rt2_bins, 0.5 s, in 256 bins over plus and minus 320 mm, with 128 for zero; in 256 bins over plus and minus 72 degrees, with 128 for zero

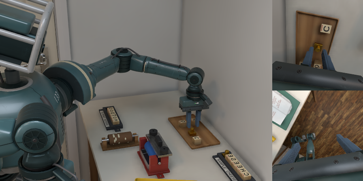R 396 -332 331, 0 0 -100, 0 -100 0, 110. L 368 600 54, 1 0 -100, -77 -64 -1, 26. Base. Camera 744 -711 830, -39 82 -42, 90 43 0

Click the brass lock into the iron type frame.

0 128 128 128 128 128 128 0 128 128 117 128 128 129 195 128 128 128
